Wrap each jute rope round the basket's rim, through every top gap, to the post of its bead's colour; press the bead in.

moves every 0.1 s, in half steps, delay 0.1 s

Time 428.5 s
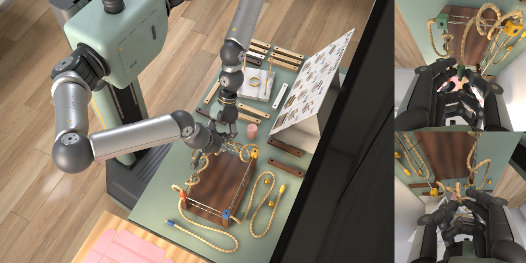C558 R494804424520590539411500545014t500484645i523519646m500516647r477479597e409720373 L498809433482591463590500457011t500516645i523484646m500487647r477522598e534712525

hold
R499508502
R501518502
R503522505
R503520503
R501512502
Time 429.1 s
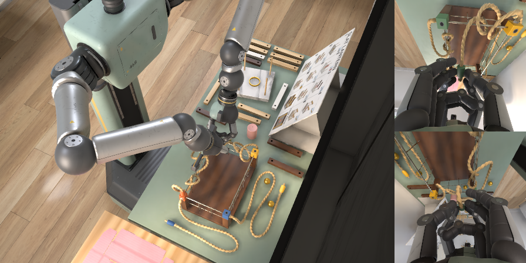C558 R494808425520590539411500545014t500484645i523519646m500516647r477479597e410722373 L498809433482591463590500457011t500516645i523484646m500487647r477522598e534712525

hold
hold
Rt500506500i500491500m500492500
Ri500485496m500488498
Ri500484496
Ri500488496
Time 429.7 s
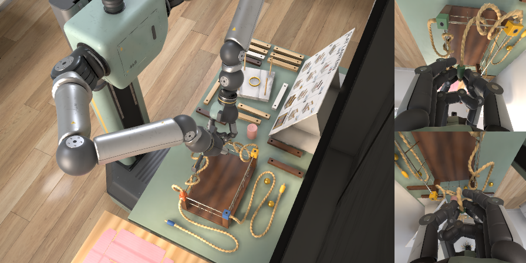C558 R495809425520590539411500545002t500488645i523507644m500508646r477479597e410723373 L498809433482591462590500457011t500516645i523484646m500487647r477522597e534712525

hold
hold
hold
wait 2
Lt500510500i500493500m500495499
Lt500509499
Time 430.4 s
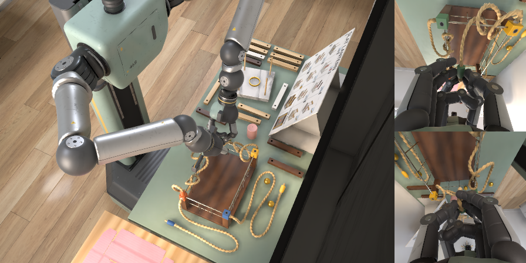C558 R495809425520590539411500545002t500488645i523501642m500508646r477479597e410723373 L498809433482591462590500457011t500516645i523484646m500487647r477522597e534712525

Lt500508498i500493500
Lt500506499i500496500m500493500
Lt500501501m500495501
hold
Lt500498501
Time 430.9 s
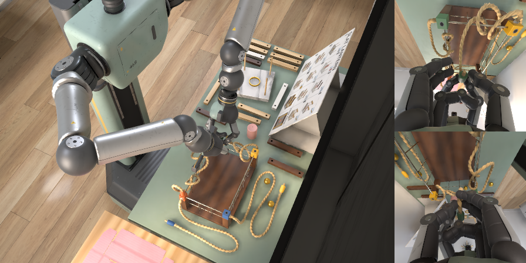C558 R495809425520590539411500545002t500488645i523501642m500508646r477479597e410723373 L498809433482591462590500457028t500525645i523476646m500479647r477522597e534712525

hold
hold
hold
hold
L498498501
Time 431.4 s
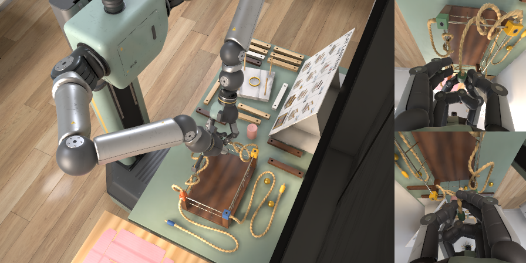C558 R495809425520590539411500545002t500488645i523501642m500508646r477479597e410723373 L498809433482591462590500457027t500523645i523476646m500479647r477522597e534712525

L496498499
L494498498
hold
R499498504
hold
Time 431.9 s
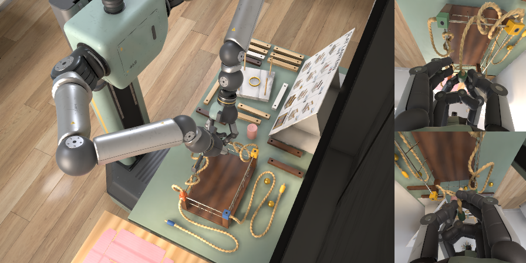C558 R494809424520590539411500545002t500488645i523501642m500508646r477478597e410723373 L497809432482591462590500457027t500523645i523476646m500479647r477522597e534712525

hold
R497500503 L500496506
R489502503499500502500 L510486530
R479508502499500504500 L521482558504500501500
R480518505500498508500 L528510578510500503500
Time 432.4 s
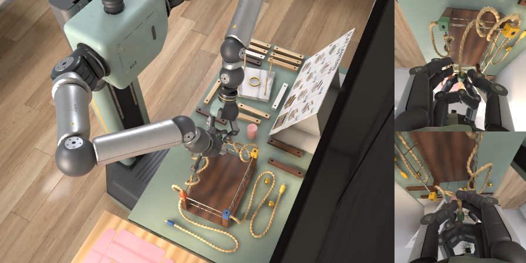C558 R492810424519590539411499545002t500488645i523501642m500508646r477479597e409723373 L500807438482591463590501457027t500523645i523476646m500479647r477522597e535711531

R483528508501498513500 L530544587515502504500e515514544
R487536509500498515500 L532562588517502505500e515520537
R489540509502496515500 L527562582517500505500e514524533
R499548512502496515500 L506558560512500503500e512528516
R508558517503498519500 L484554535e509528496
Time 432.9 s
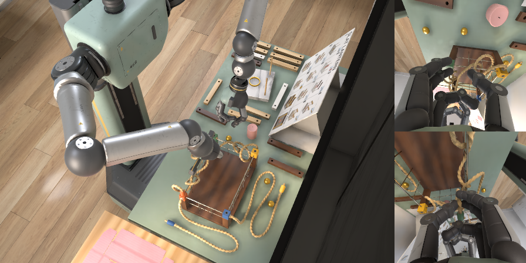C558 R489821427506591541410487542002t500488645i523501642m500508646r477479597e417726374 L506821459478594476590510457027t500523645i523476646m500479647r477522597e539717541

R512562516502500521500 L472550519
R512560516501500519500 L472548517
R508536510501500513500 L485528510
L493508504
R498498501
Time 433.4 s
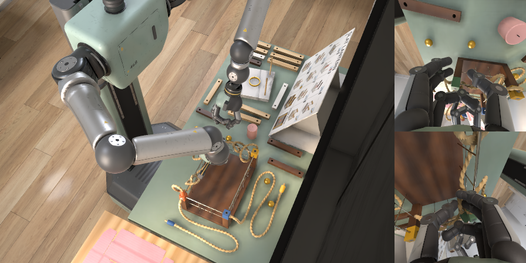C558 R492832430493590543413473541002t500488645i523501642m500508646r477479597e430732379 L502831462478595476590510457027t500523645i523476646m500479647r477522597e541722539

L496498501
hold
hold
hold
L500500500
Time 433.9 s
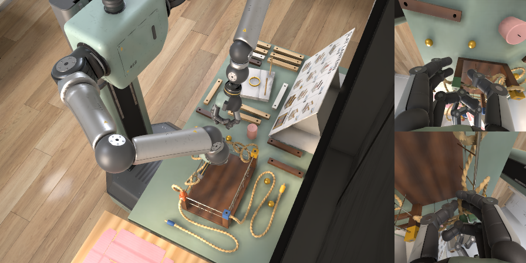C558 R492832430493590543413474542001t500488645i523501642m500508646r477479597e431732379 L502831462478595476590510457027t500523645i523476646m500479647r477522597e541722539

hold
hold
hold
hold
hold
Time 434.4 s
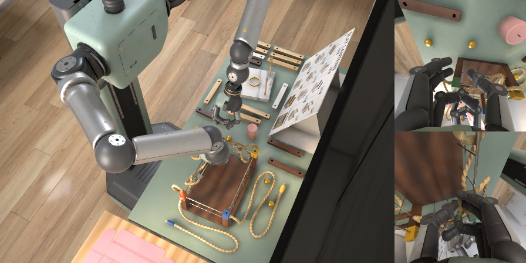C558 R492832430493590543413474542001t500488645i523501642m500508646r477479597e431732379 L502831462478595476590510457027t500523645i523476646m500479647r477522597e541722539

hold
hold
hold
hold
hold
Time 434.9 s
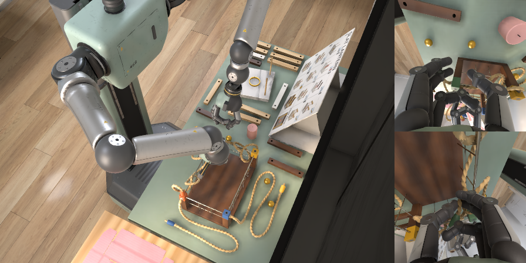C558 R492832430493590543413474542001t500488645i523501642m500508646r477479597e431732379 L502831462478595476590510457027t500523645i523476646m500479647r477522597e541722539

hold
hold
hold
hold
hold
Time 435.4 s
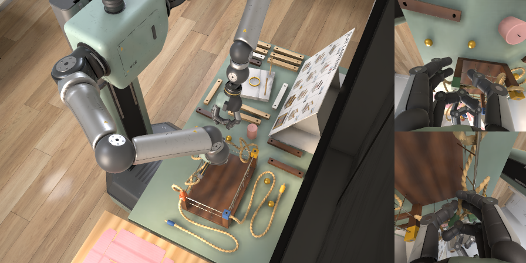C558 R492832430493590543413474542001t500488645i523501642m500508646r477479597e431732379 L502831462478595476590510457027t500523645i523476646m500479647r477522597e541722539

R515512500496486493500 L510506494
R530526498494472486500 L522514489
R536532497494466486500 L527518487
R534528499494468486500 L527518487
R518516501494480490500 L514510494
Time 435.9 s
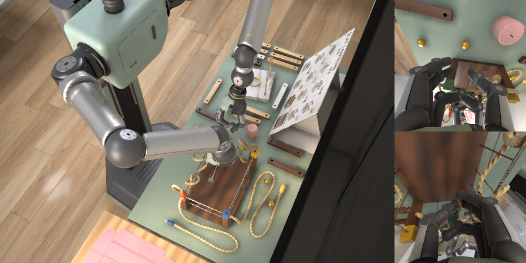C558 R498838429493592538405483524001t500488645i523501642m500508646r477479597e437733383 L506834460478595476590510457027t500523645i523476646m500479647r477522597e541724538

Re510492509 L502502499500500500500
hold
R498496501
hold
R500500500
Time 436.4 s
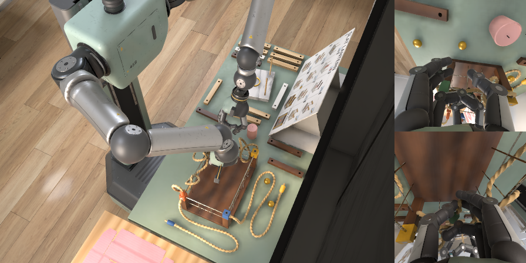C558 R500839429494593536403486519001t500488645i523501642m500508646r477479597e440732385 L508835459478595476590510457027t500523645i523476646m500479647r477522597e541726537

L498498501
hold
hold
hold
R489504503501488498500 L498502493
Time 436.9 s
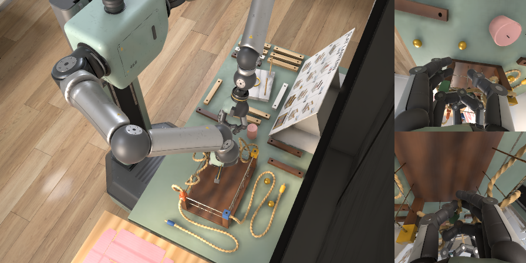C558 R500839429494593536403486519001t500488645i523501642m500508646r477479597e440732385 L507835459478595476590510457027t500523645i523476646m500479647r477522597e541726537

R482510503499474496500 L498504485
R480514505499468496500 L498506483
R480512505499468496500 L498506485
R486508505501480498500 L498502491
hold
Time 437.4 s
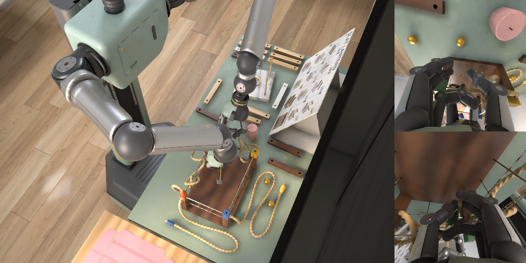C558 R496842430489593534401489496001t500488645i523501642m500507646r477479597e442731387 L507837455478595476590511457027t500523645i523476646m500479647r477522597e541727534

L498498501
hold
hold
hold
hold
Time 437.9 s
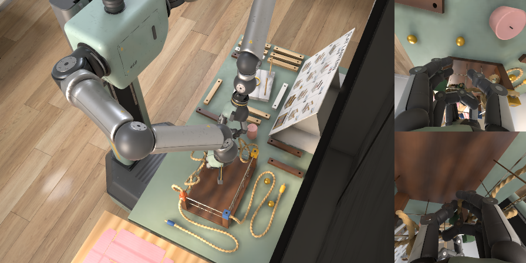C558 R496843430488593534401489495001t500488645i523501642m500507646r477479597e442731387 L507837455478595476590510457027t500523645i523476646m500479647r477522597e541727534

hold
hold
R499502512501502502500 L500496500
R502506521504504507500 L501496498
R507506529506506508500 L501496496
R509504529509508507500 L501496498
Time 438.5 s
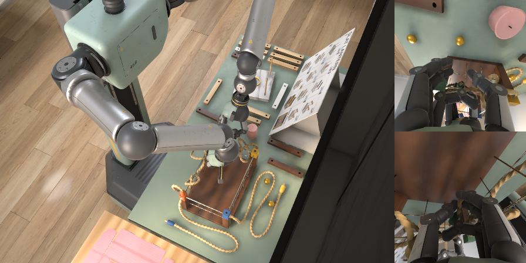C558 R496843432486592536401486496001t500488645i523501642m500507646r477479597e444732388 L508836455478595476590510457027t500523645i523476646m500479647r477522597e541727534

R507500529512512503500
R508498525515514500500
R504498516511510499500
R500498508
hold
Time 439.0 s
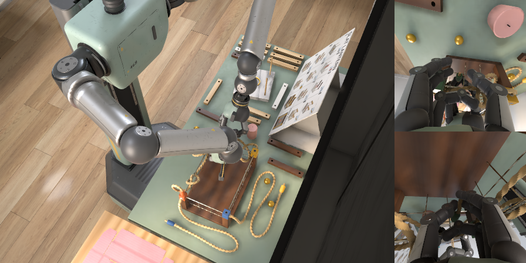C558 R498844438486588546402483503001t500488645i523501642m500507646r477479597e444738388 L508836454478595476590510457027t500523645i523476646m500479647r477522597e541727533

hold
hold
R499494512508512500500 L493496494489508489500e498490499
R499488518518524501500 L489494489479516478500e499492502
R499486518522526502500 L487494486476518475500e504508509
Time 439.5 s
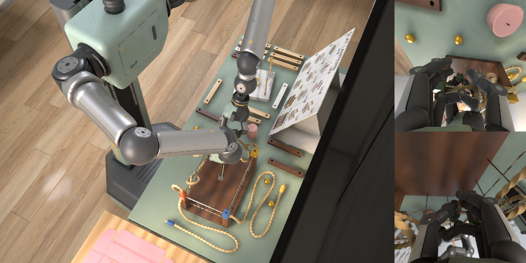C558 R499843439487586549402482506001t500488645i523501642m500507646r477479597e443739387 L508836454480594474589506455027t500523645i523476646m500479647r477522597e540726533

R498488516518522501500 L489496487479516478500e508526510
R499492512510514501500 L491504487487510488500e506526502
L494508486e501518488
L496508493e499510487
R499498504 Le500506494
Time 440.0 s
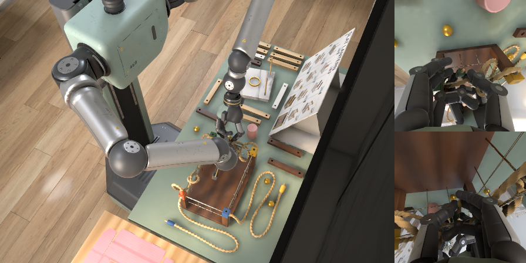C558 R499841442495579561404479519001t500488645i523501642m500507646r477479597e437744381 L506836450490592462583486446027t500523645i523476646m500479647r477522597e541729534

L498498501
hold
hold
L498498501
L496496499
